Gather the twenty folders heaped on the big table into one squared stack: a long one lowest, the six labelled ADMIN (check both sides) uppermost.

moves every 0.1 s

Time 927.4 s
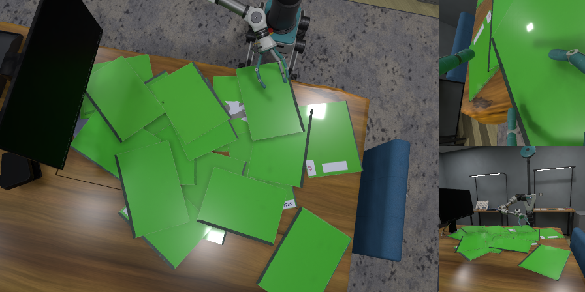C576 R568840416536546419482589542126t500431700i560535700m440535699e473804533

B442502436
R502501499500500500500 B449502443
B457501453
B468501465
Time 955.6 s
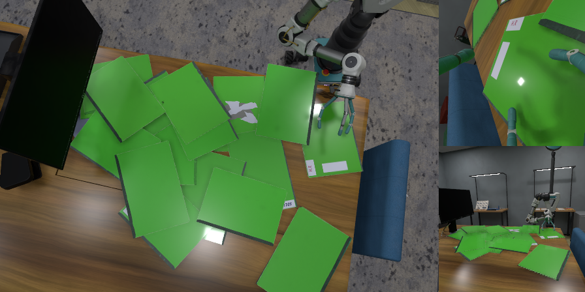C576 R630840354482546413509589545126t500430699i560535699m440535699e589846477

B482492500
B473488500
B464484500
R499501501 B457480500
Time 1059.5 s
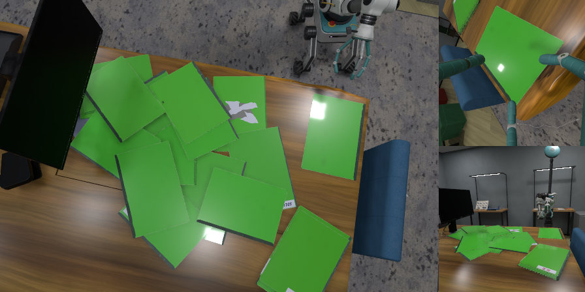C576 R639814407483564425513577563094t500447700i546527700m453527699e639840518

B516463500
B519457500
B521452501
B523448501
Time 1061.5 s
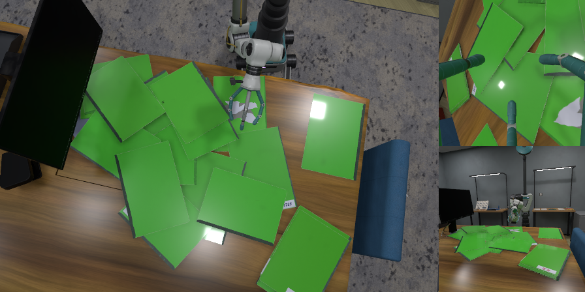C576 R526815353484564425513577563094t500447700i546527700m453527699e527840463

B508483500
B504490500
hold
hold
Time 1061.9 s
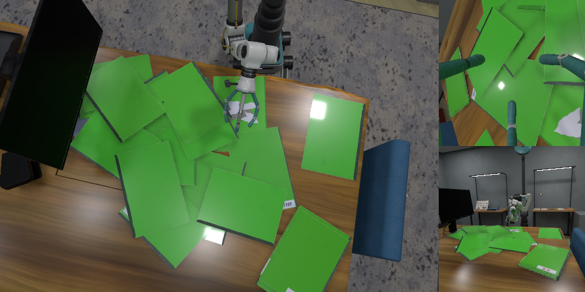C576 R522815351484564425513577563094t500447700i546527700m453527699e522840461

hold
hold
hold
hold
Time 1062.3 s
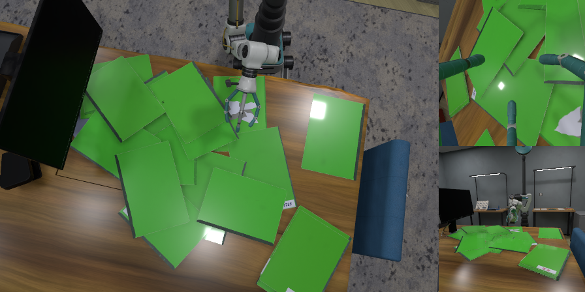C576 R523815351484564425513577563094t500447700i546527700m453527699e522840461

hold
hold
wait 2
R501500499
R500500495500499501500e492496494
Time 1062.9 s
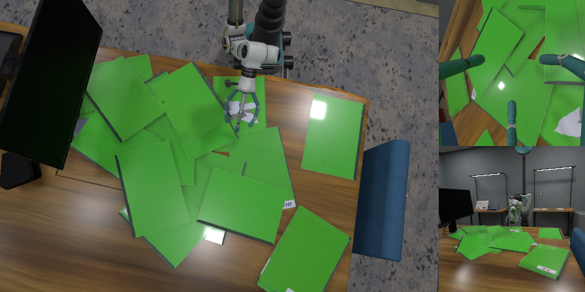C576 R522815351484564425513577563094t500447700i546527700m453527699e522840461

R499501490500499502500e484494491
R496502485500498503500e476491489
R493503480500498504500e469488486
R489504475501497504500e461484485
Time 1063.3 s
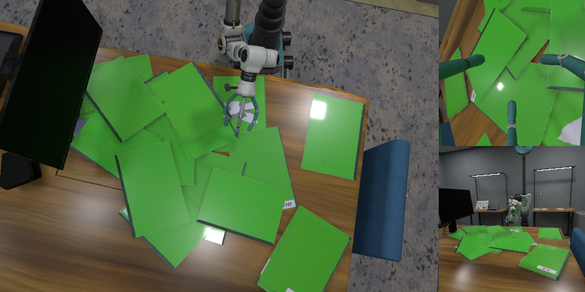C576 R521815347483564425510577563094t500447700i546527700m453527699e515838458

R483507471501498504500e454480483
R474509469502499504500e448475483
R464512469503500504500e443471485
R452514470504502504500e438465486
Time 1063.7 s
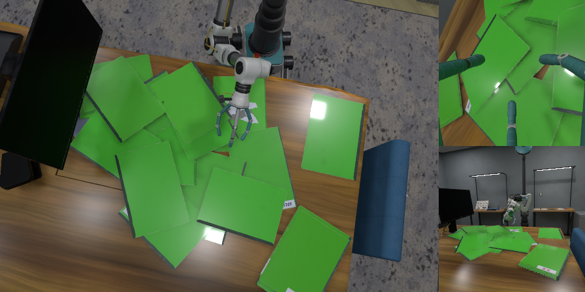C576 R513818336481565426505576565094t500447700i546527700m453527699e499830453

R439514472505505503500e435460489
R425514476506508502500e434455493
R411512481506511501500e435451498
R398509489505514499500e436449504
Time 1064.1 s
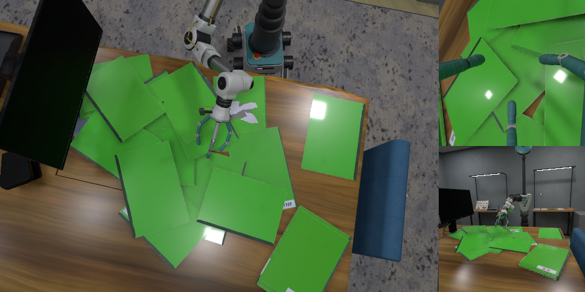C576 R489823327473569433508571570094t500447700i546527700m454527699e477817450

R388504497504517498500e439447509
R381499506503519497500e442447514
R377494514502521496500e447447518
R378490523501522495500e453450521
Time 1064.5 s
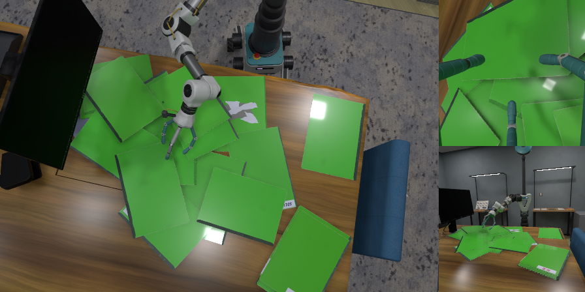C576 R449824328461572443525568569094t500447700i546527700m454527699e457799455

R382486530500522494500e459453524
R391483536498521494500e465458525
R401482539497520495500e470462525
R415483538497518495500e477468522
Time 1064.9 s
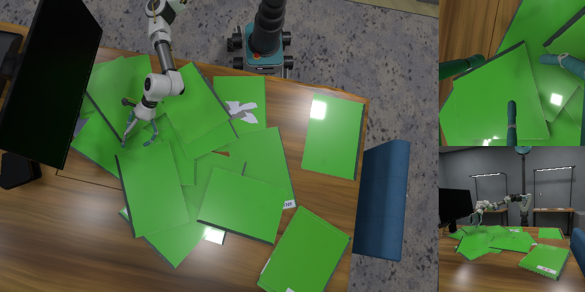C576 R410820339454575453546566559094t500447700i546527700m454527699e444784464

R429485535497516496500e482474518
R446487529497513497500e488481514
R463491522498509498500e492487509
R479494514
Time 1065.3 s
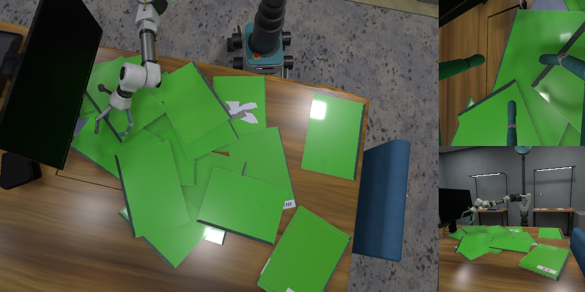C576 R389815349450575458557566549094t500447700i546527700m454527699e438777470

hold
R498499503500501500500
R501499502
hold
hold
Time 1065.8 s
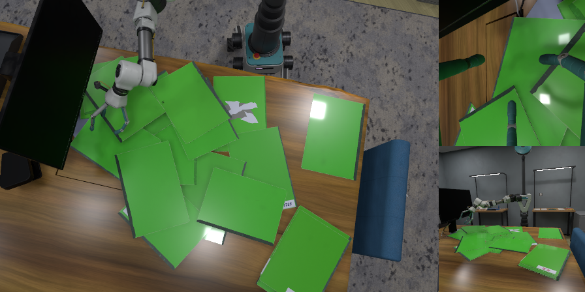C576 R387815351449576459559565548094t500447700i546527700m454527699e437776471

hold
B496502499
B490504498
B488505498
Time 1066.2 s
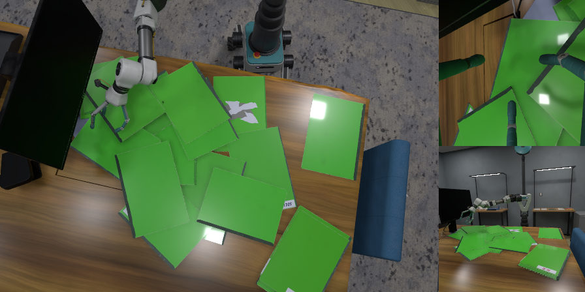C576 R387815354449576459559565548094t500447700i546527700m454527699e438776473

hold
hold
hold
hold
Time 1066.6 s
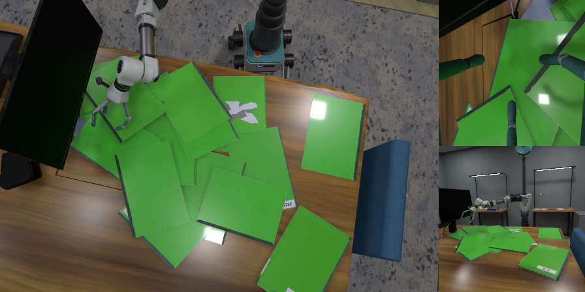C576 R387815355449576459559565548094t500447700i546527700m454527699e439776475

hold
hold
hold
hold
R496509499t500499500i501500500m499500500
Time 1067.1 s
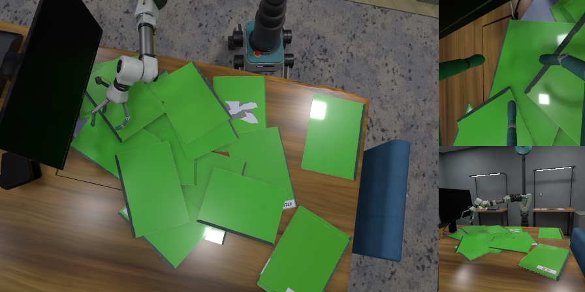C576 R387815355449576459559565547094t500447700i546527700m454527699e439776475

R491519496t500493500i506503500m494503500
R485531493t500488500i511506500m490506500
R481538491t500486500i513507500m488507500
R480541490
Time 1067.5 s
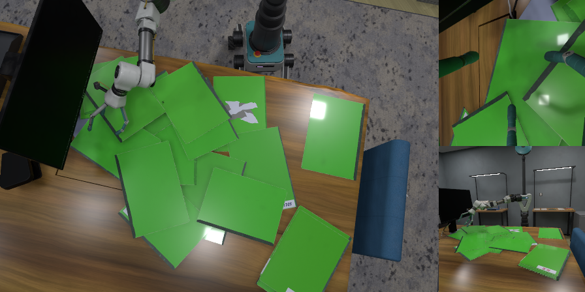C576 R383823353449576459559565548116t500435700i556532700m444532699e441779472

R480541491
R486536493499500500500i501501500
R492529497498501500500
R497522500
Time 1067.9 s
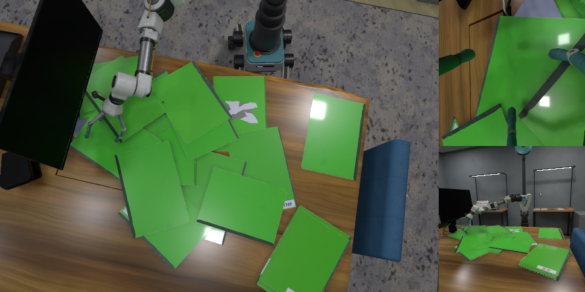C576 R377836350449576459560565547125t500431700i560535700m441534699e445783467

R500516501499501500500
R501510501499501500500
R502505502
R506501505
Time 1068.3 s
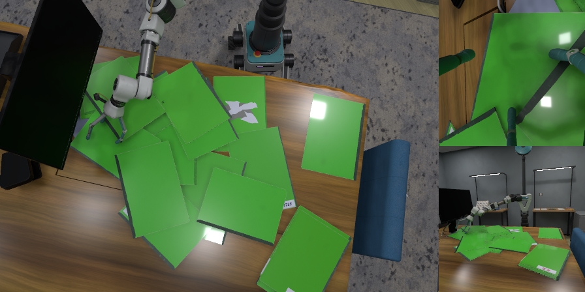C576 R377841349449575459560566546125t500431700i560535700m441534699e446785467

R511499508500499500500
R517499510500497500500
R523500510500494500500
R529501512500490500500
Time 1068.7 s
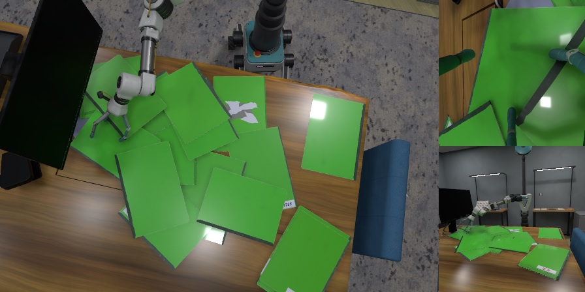C576 R381841352450575457559566547125t500431700i560535700m440534699e442785472

R535501514500488500500
R538501517500486500500
R540501518500485499500
R540501520500485499500
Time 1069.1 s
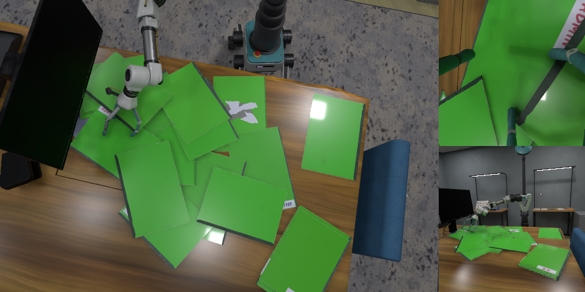C576 R393841356457575450551566555125t500431700i560534700m440534699e436781484

R539501522500485499500
R538501524501485500500
R537501525501485500500i500503500
R536502526500485499500
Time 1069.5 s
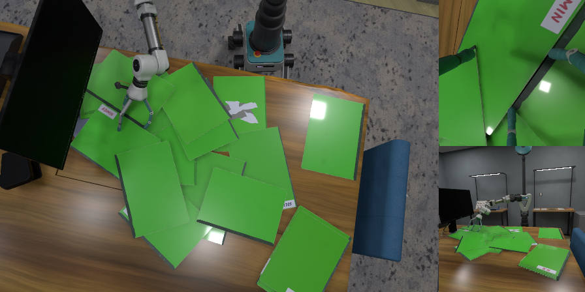C576 R406841363466575444540566564125t500431700i560534700m440534699e431773495

R535501528500485499500
R533501530500485499500
R532501531500485499500
R531501532500485499500
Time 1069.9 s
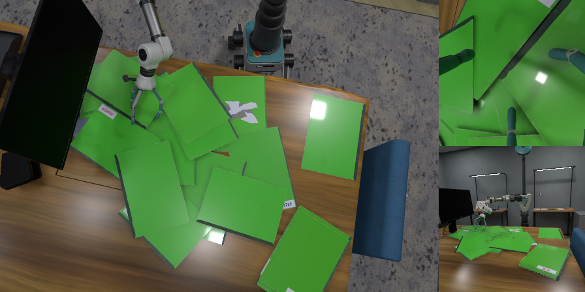C576 R418841372476575439529566569125t500431700i560534700m440534699e429761505

R529501533500485499500
R528501535500485499500i499502499
R527501536500485499500
R526501537500485500500e504466521
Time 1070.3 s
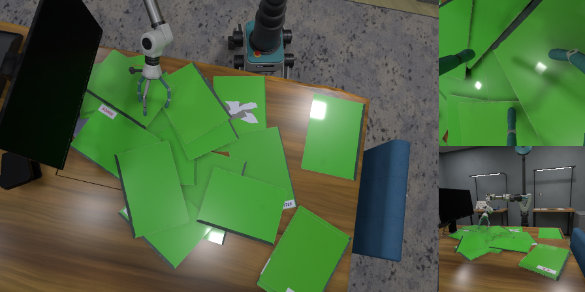C576 R428841383487575435516566573125t500431700i559535699m440534699e429747512

R524500538501485501500i500502500e505470521
R523500539501485501500
R521500539500485501500i501501500
R518500539500486501500i501499501
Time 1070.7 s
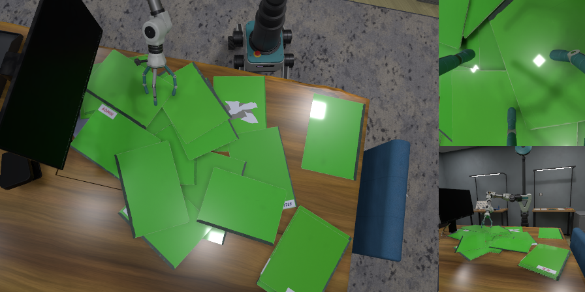C576 R436841395497575434502566575125t500431700i560536699m440534699e430738520

R515500536500487500500
R511494527500491500500
R507487515500494499500
R505481496497495499500
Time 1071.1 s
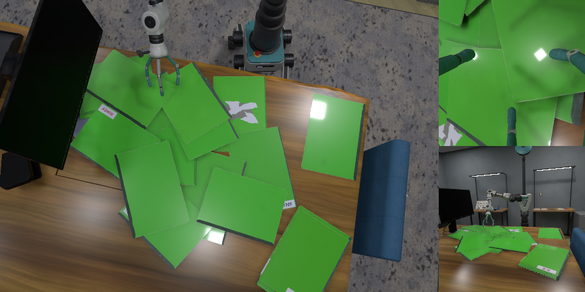C576 R440839405505575434493566575126t500431700i560535700m440534699e432732527

R506481477494493498500
R508491455490488497500
R509502438487484497500
R511510426485481496500
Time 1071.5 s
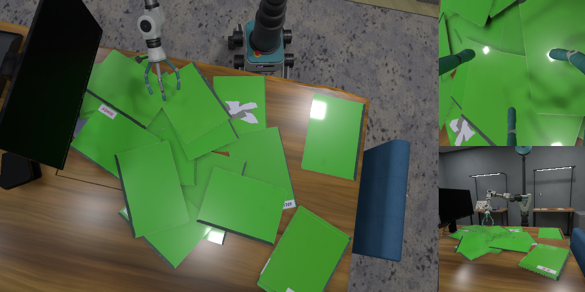C576 R443835392515568429487573567126t500431700i560535700m440534699e431736521

R511512422483480496500
R511512427484481495500
R508513434485483494500
R505514446489486495500
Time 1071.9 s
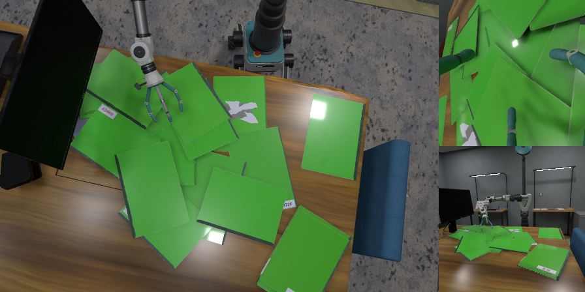C576 R449837366536553423478585548126t500431700i560535700m440534699e429763505

R504513457492489496500
R505508471495493497500
hold
R502501496498499500500
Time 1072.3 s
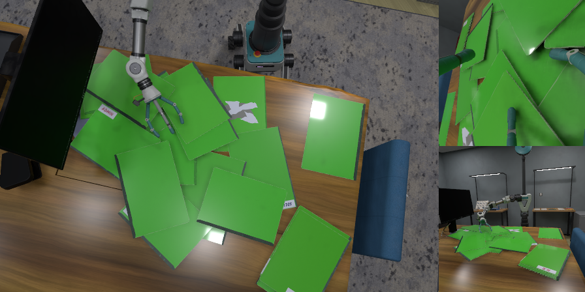C576 R450840354546546424477589540126t500431700i560535700m440534699e433783496

R501500500
hold
hold
R501500501500500500500i500499499
hold
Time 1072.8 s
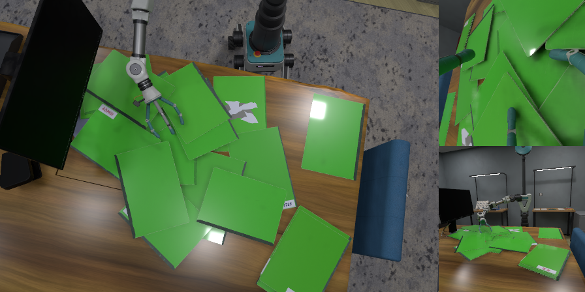C576 R451840353546545424477589539125t500431700i560535700m440534699e434783495

B499500499
B498501498
R501499502 B497501497
B496502496
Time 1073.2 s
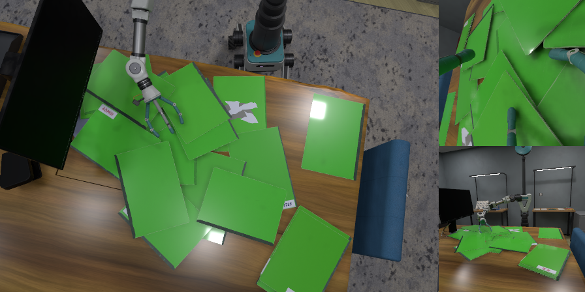C576 R450840355546545423477589539125t500431700i560534699m440534699e434783497

B495502495
B495502494
B494503493
B493503493
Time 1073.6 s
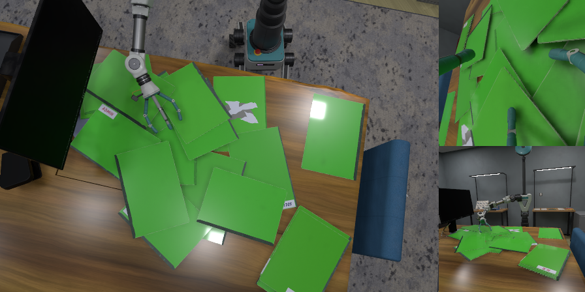C576 R448840359544545423478589540125t500431700i560534699m440534699e434783502

B492503492
B492504491
B492504491
B491504491
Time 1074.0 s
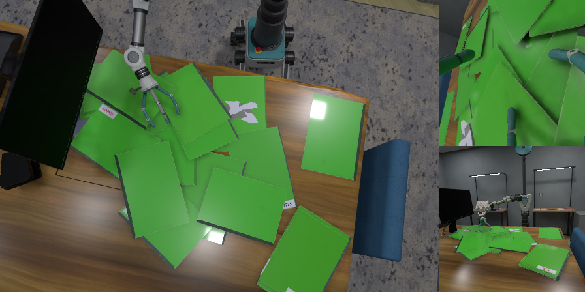C576 R445840366542545421479589540125t500431700i560534699m440534699e435783509

B491504490
B491504490
B490504490
B490505490
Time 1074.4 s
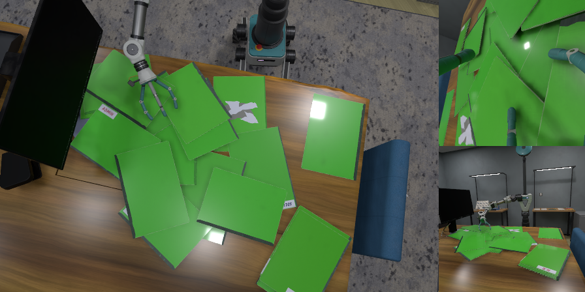C576 R442840374540545420480589541125t500431700i560533699m440534699e436783517

Ri500502501 B490505489
B491504489
B491504490
Ri500502500 B491504491
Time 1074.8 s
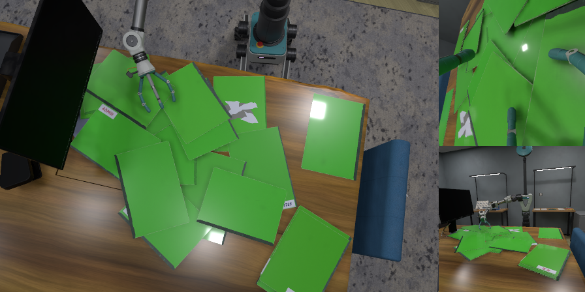C576 R439840383537545419481589541125t500431700i560534700m440534699e438783526

B492504491
B493503492
B493503492
Ri501503499 B493503493
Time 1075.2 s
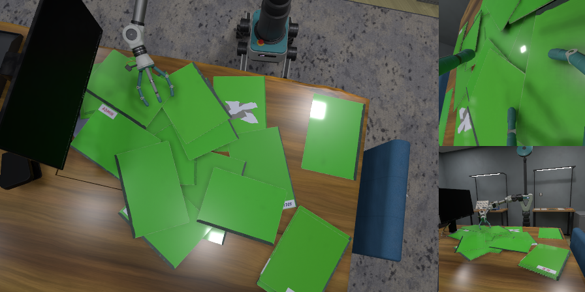C576 R436840390535545418482589542125t500431700i560534700m440534699e439783533

B494503494
B495502495
B496502495
B497501496
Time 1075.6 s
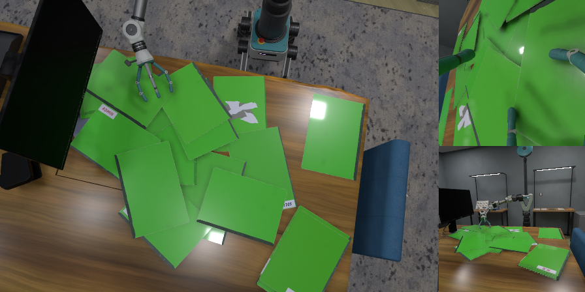C576 R435840395533545417483589542125t500431700i560535699m440534699e440783538

B497501498
B498501499
B498501498
B492504491
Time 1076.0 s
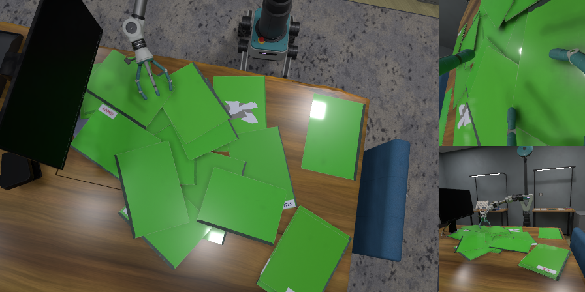C576 R435840397533545417483589542125t500431700i560534699m440534699e441783539

Ri500503500 B480509478
B467516464
B457521454
Ri501504500 B451525447
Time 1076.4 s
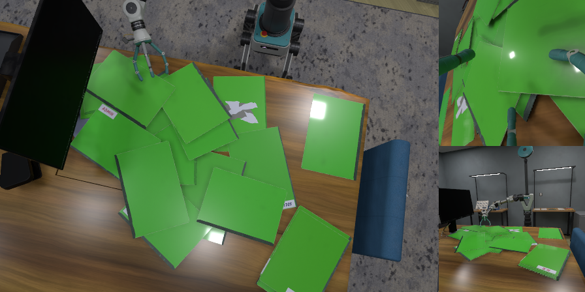C576 R428840425525545414488589544125t500431700i560536699m440534699e448783566

Ri501502500 B449526444
Ri500499500 B451525446
Ri500497500 B457521453
B466515464
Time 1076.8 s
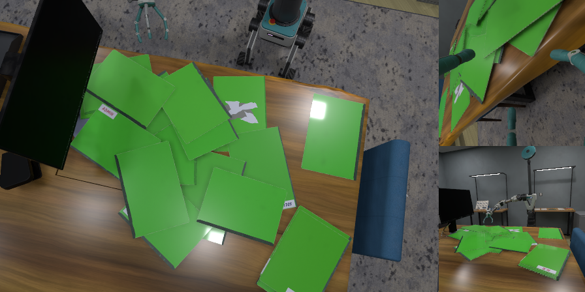C576 R425839471510545411495589545126t500431700i560536699m440534699e467783607

B479509477
hold
hold
hold
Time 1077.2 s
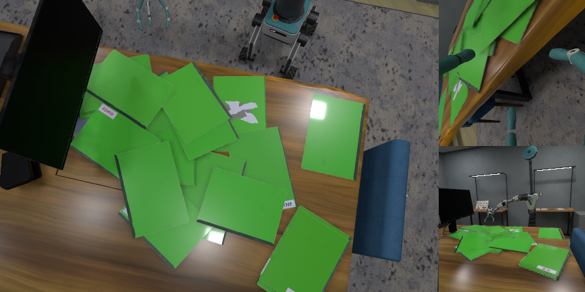C576 R424840482507545411497589545125t500431700i561535699m440534699e472784616

hold
hold
hold
hold
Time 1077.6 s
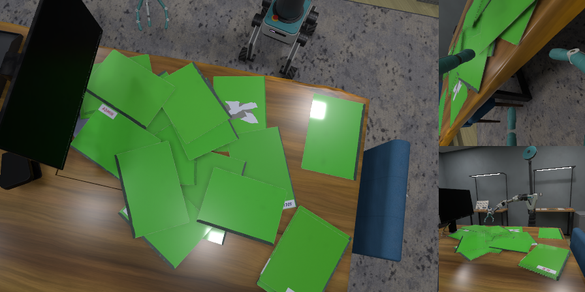C576 R424840482507545411497589545125t500431700i561535699m440534699e472783616

hold
hold
R502499499501501500500
R501494492505507500500
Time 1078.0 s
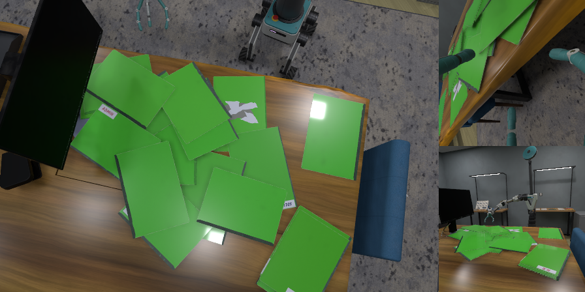C576 R424840482507546411497589546125t500431700i561535699m440534699e472783616

R501487483510514500500
R500482478512518500500
R500481477512519499500
R499483478512519499500
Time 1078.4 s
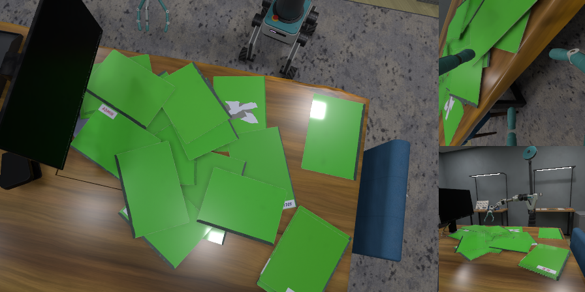C576 R423836476492556418506583556125t500431700i561535699m440534699e470775613

R497483477513520498500e492483471
R496481476514522497500
R494480473515524495500
R491478470516527494500
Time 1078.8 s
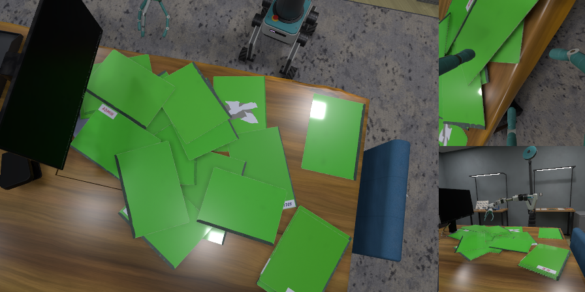C576 R422832468477568430523573564125t500431700i561535699m440534699e467770602

R490476467517529493500
R491474465517530491500
R493474467516529491500
R495477470514526491500
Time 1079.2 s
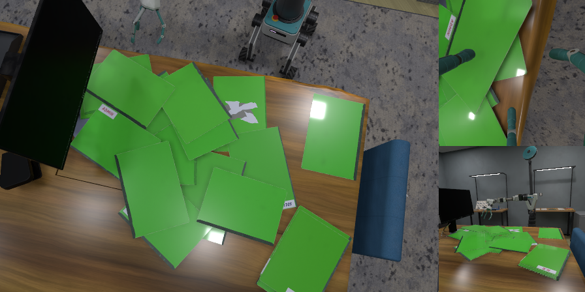C576 R417825458466582454551557564125t500431700i561535699m440534699e467766577

R497483477510520492500
R500490487506512495500
R501496496503506498500
hold
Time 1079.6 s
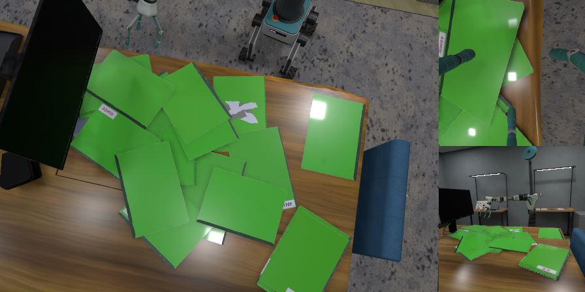C576 R416821453465588469566547559125t500431700i561535699m440534699e471762561

hold
hold
B501500500
R502499500 B505502502
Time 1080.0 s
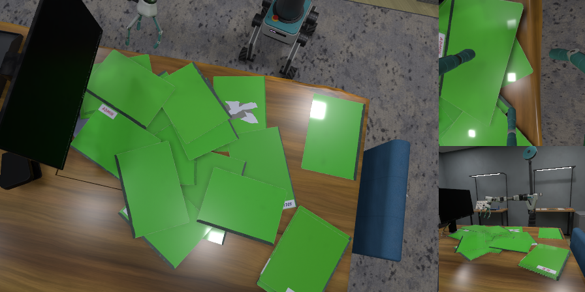C576 R416821453465588469566547559125t500431700i561535699m440534699e471762560

B512506506
B519509509
B526512512
B532515516
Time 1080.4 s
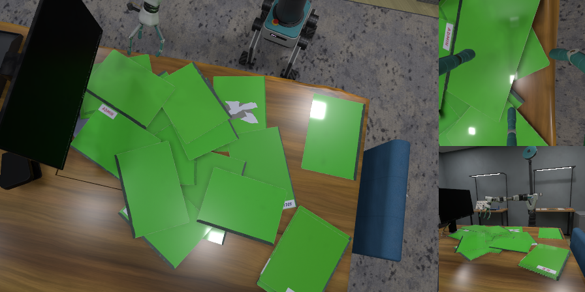C576 R419821439466588468564547560125t500431700i561535699m440534699e472762548

B538518519
B543520521
B548523524
B552525526
